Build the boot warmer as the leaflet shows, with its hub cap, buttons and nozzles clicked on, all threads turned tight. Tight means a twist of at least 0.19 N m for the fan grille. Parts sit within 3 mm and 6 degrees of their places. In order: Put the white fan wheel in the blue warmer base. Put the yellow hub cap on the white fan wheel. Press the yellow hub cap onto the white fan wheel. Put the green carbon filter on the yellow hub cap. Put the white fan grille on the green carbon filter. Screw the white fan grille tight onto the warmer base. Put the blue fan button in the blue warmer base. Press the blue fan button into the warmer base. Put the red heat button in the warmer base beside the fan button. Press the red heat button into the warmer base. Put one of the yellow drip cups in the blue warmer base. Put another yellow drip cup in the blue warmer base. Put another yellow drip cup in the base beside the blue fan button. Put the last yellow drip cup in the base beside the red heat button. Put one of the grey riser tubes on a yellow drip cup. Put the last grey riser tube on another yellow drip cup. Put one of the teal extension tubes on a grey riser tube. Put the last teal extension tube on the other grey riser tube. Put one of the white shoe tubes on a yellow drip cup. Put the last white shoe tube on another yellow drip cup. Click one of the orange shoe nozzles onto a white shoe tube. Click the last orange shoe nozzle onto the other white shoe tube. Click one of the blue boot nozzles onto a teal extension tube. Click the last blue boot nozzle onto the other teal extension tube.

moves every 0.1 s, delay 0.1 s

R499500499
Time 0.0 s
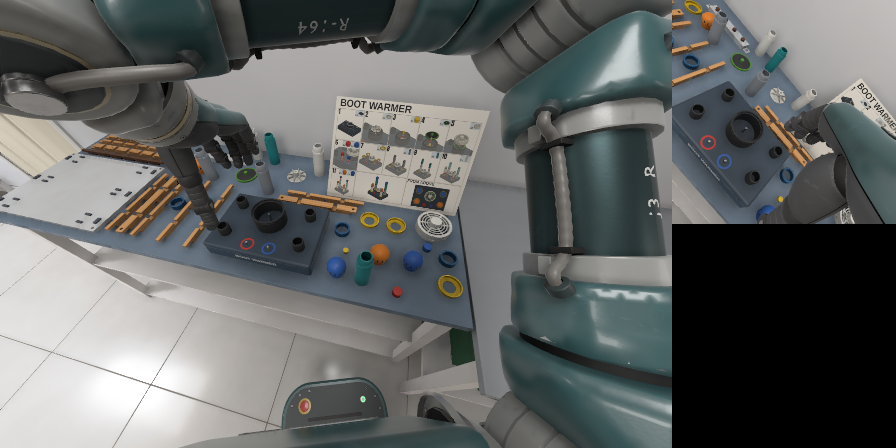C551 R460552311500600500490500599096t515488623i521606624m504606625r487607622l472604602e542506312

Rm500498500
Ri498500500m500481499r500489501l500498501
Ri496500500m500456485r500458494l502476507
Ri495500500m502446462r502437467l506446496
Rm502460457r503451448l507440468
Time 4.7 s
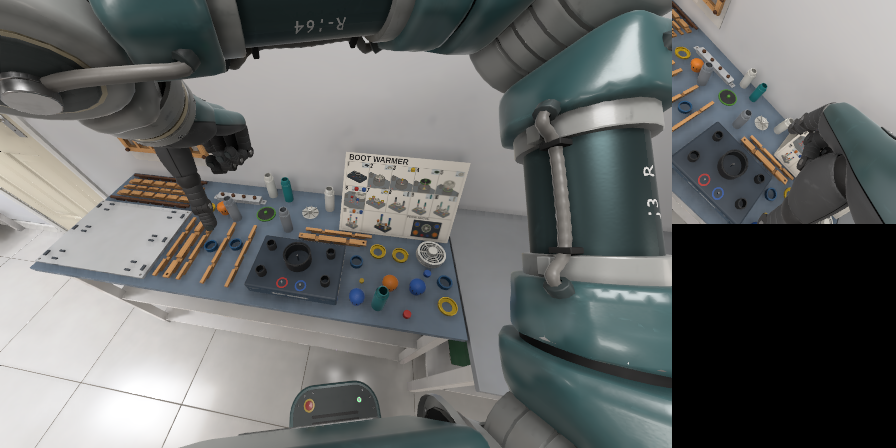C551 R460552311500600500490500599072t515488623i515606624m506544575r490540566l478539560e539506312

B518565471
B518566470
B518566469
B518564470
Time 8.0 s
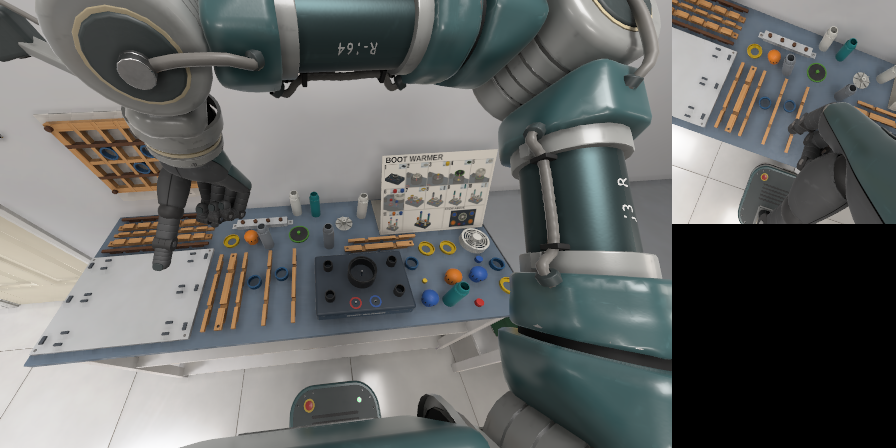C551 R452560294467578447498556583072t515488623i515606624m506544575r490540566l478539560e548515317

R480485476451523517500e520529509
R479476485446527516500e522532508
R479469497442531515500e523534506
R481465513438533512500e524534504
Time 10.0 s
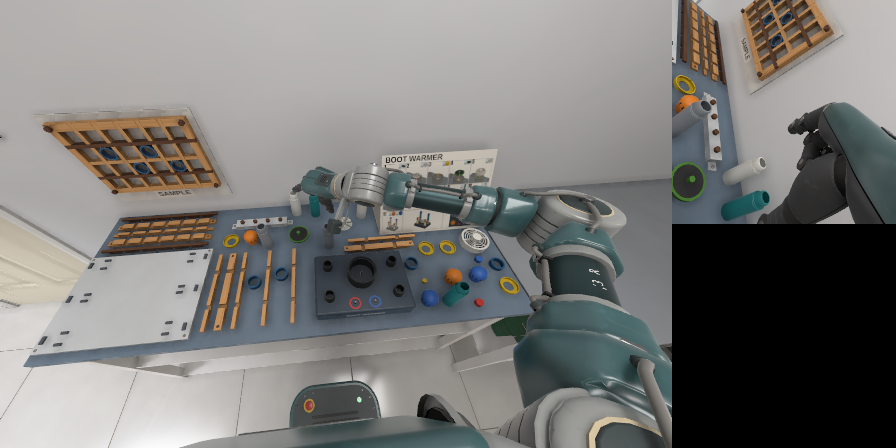C551 R485615363485592535415470543072t515488623i515606624m506544575r490540566l478539560e590570308

R531538481476517494500
R525529483481513495500
R518521486486509496500
R511513490491506497500
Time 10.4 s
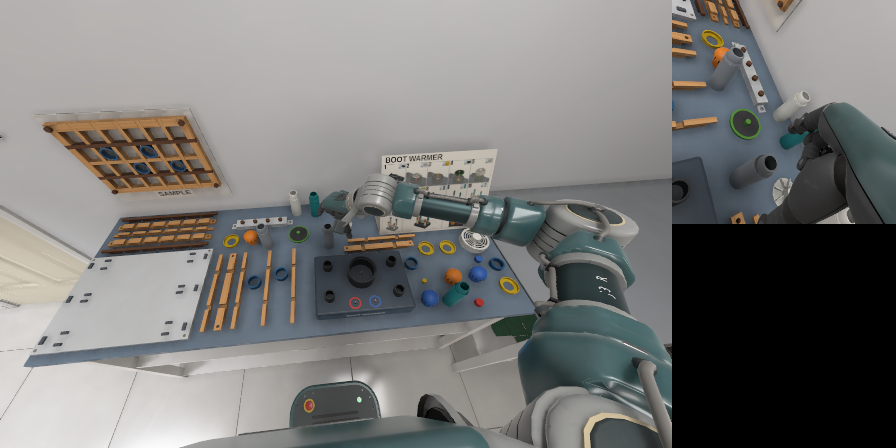C551 R497629356496600508425492565072t515488623i515606624m506544575r490540566l478539560e593572305

R504505494496503498500
R500501497
hold
hold
hold
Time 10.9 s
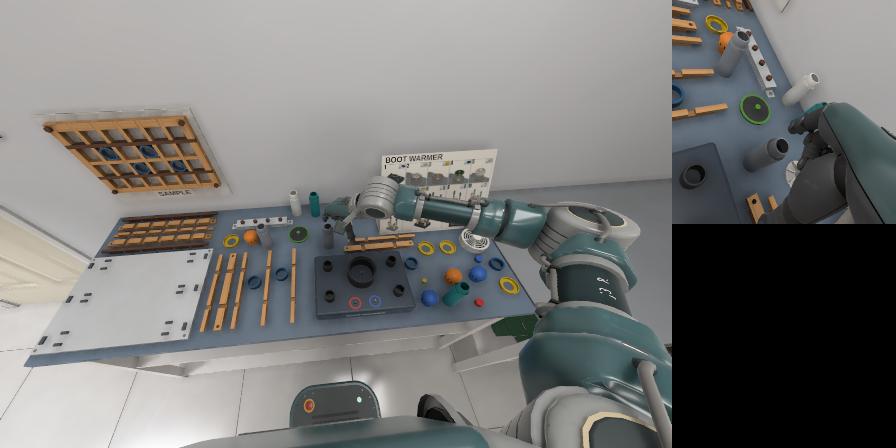C551 R500632353499600500428500570072t515488623i515606624m506544575r490540566l478539560e594572304

hold
hold
R498498498
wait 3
R501507511t500505501i500495501
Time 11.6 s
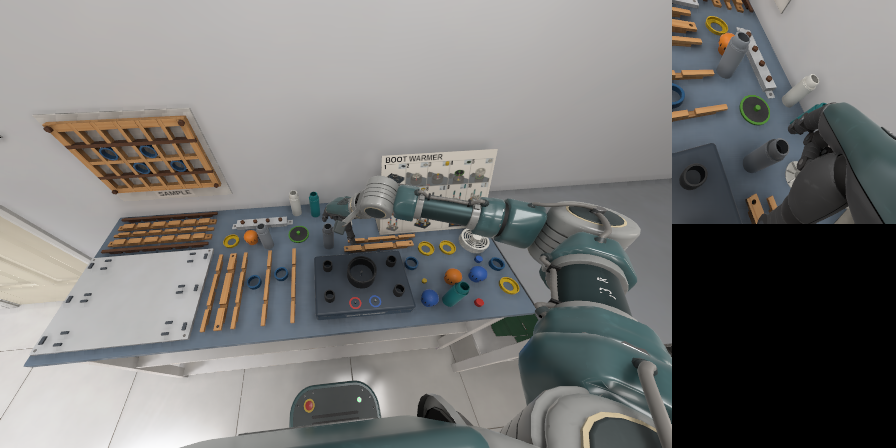C551 R500632353499600500428500570072t515488623i515606624m506544575r490540566l478539560e594572304

R503516523t500511502i500490502
R504523534t500512501i500488501
R504525538t500512500i500487500
R505526540t500510500i500489500
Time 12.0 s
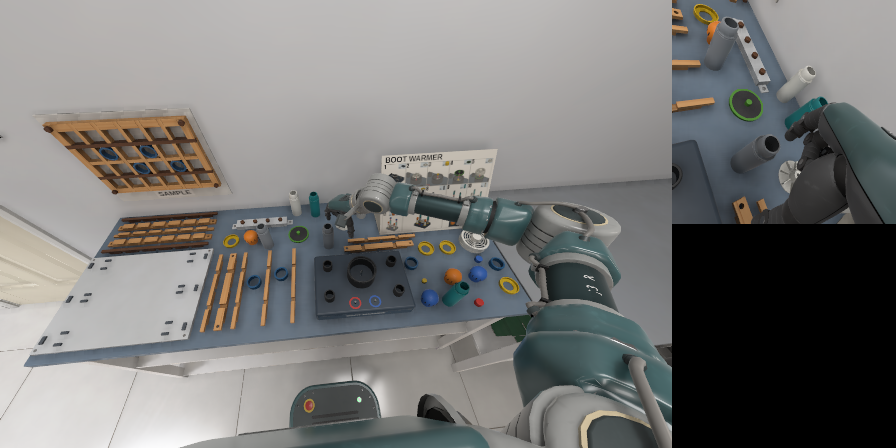C551 R501639364500600500428500570054t515500625i515593626m506544575r490540566l478539560e591574306

R505526539t500511500i500488500
R505526539t500512500i500488500
R505527539t500510500i500488500
R505528539t500509500i500490500
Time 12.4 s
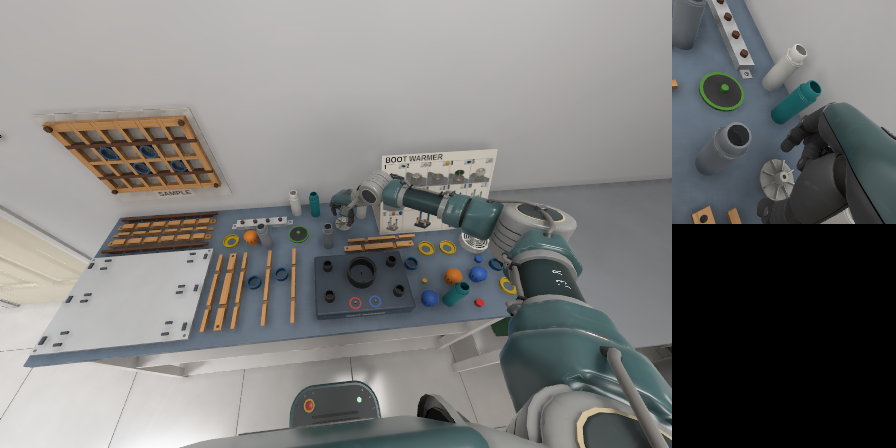C551 R503649378500600499428500570035t515512625i515579625m506544575r490540566l478539560e582579310

R505527538501500499500t500509500i500495500
R504522533t500502499i500495499l501500499
R502517525t501518495i502479494m500500498r500500498l501500498
R501509513t500503500i500499500m501500500r499500500l501500500
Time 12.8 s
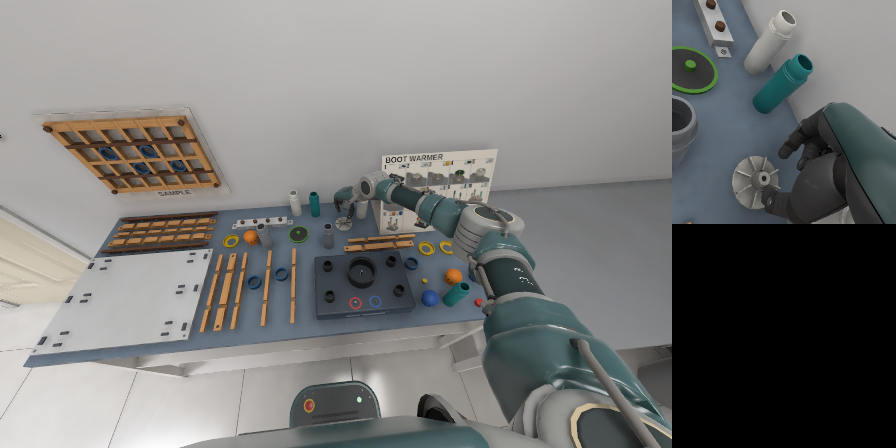C551 R505661395500600499428501569019t515522624i516568625m506544574r490540566l479539560e568585314

Rt501513498i501491498m500500499r500500499l500500499
R500499499t499494502i498510503m500500501r500500501l500500501
hold
hold
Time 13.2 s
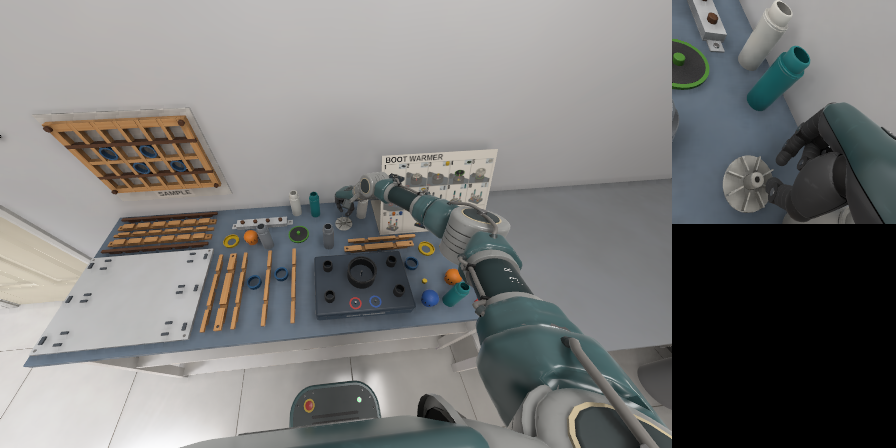C551 R506663398500600500428500569009t515529624i516564625m506544574r490540566l479539559e564587315

R499510498500492500500i500503500
R500521497500486500500
R499527497500488500500
R499523498
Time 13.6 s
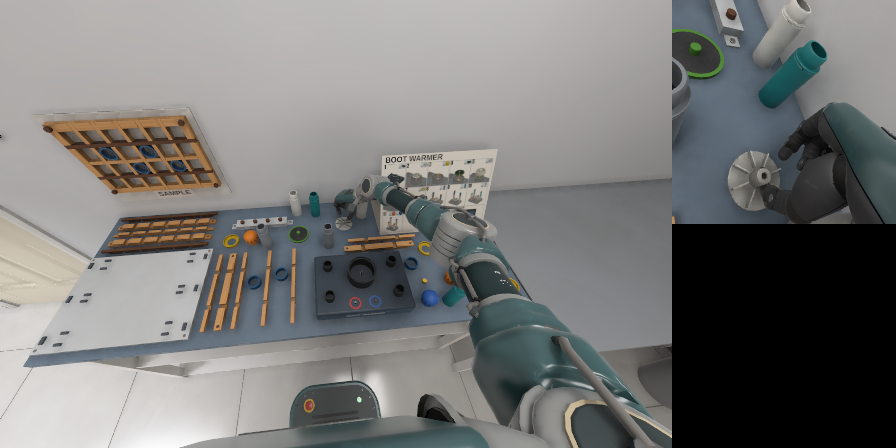C551 R506667397500600500422500562016t515525624i515569625m506544574r490540566l479539560e559590315

R499517498
R500511498
hold
R499501498
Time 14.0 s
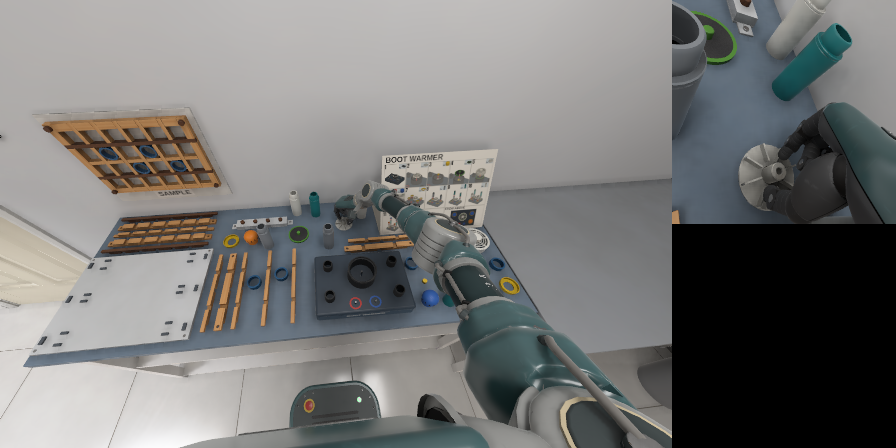C551 R506675398500600500419500559017t515524624i515569625m506544574r490540566l479539560e552594314

hold
Rt501500500
Rt501504500i500498500
Rt501506500i500496500
hold
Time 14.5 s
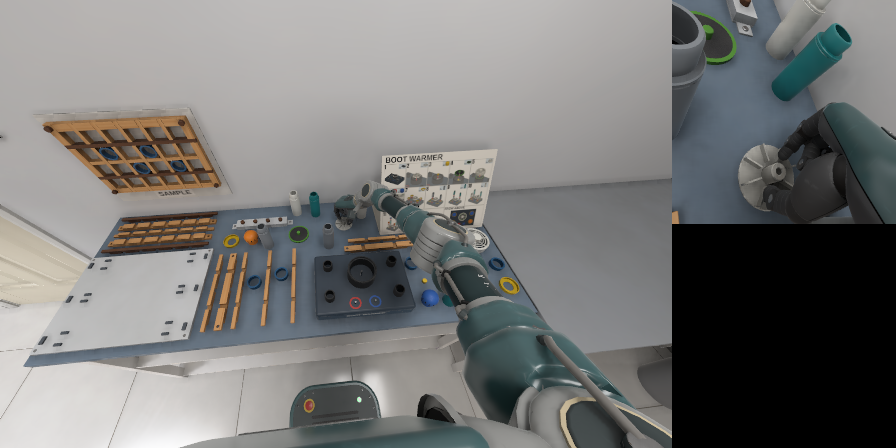C551 R506675398500600500419500559016t515525624i515568625m506544574r490540566l479539560e551594315

Rt500505500i500495500
Rt500505500i500495500
Rt500505500i500495500
Rt500505500i500494500
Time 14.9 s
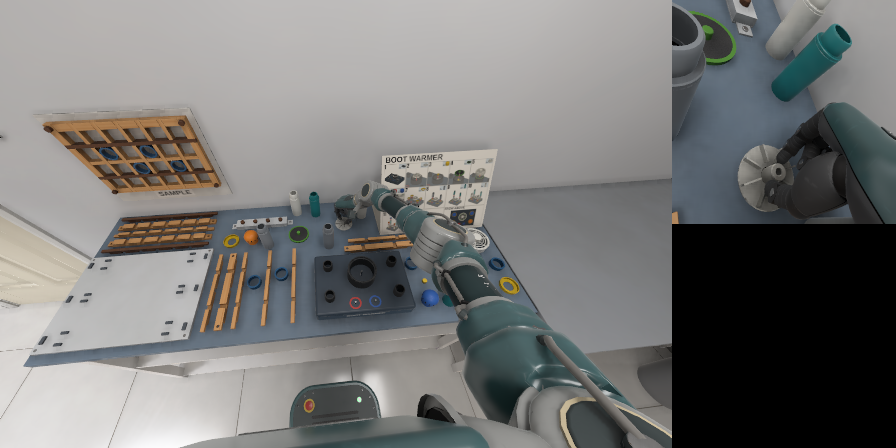C551 R506675398500600500419500559008t515530625i515563626m506544574r490540566l479539560e551594315

Rt500499500i501494500
Rt500504499i501496499r500500499l500500499
Rt501509497i501493497m500500497r500500497l500500497
R500500497i501495497
R500493496t501510498i501493498m500500497r500500497l501500497
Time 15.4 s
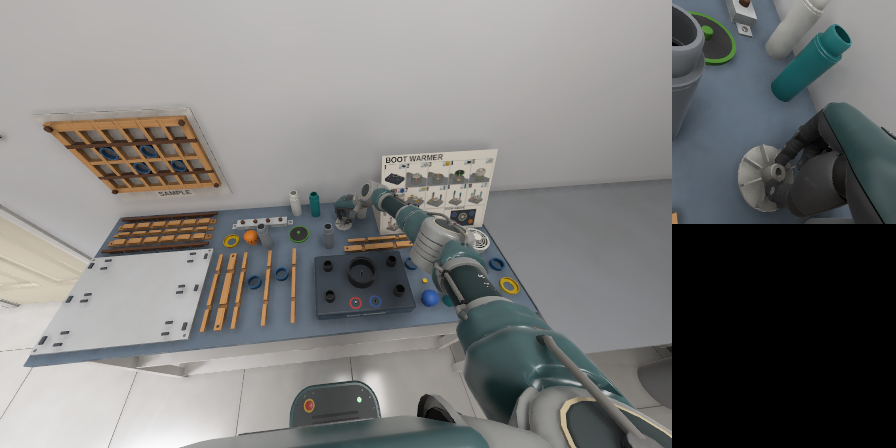C551 R506675398500600500419500559006t515531625i516560626m506544574r490540565l479539559e551594315

R500484493i501492498m500500497r500500497
R503477483500499500500i501491498m500500497r500500497l501501498e539488497
R505475470500497500500e550485493
R507473460500496500500m500500497r500501497l500500498e554483488
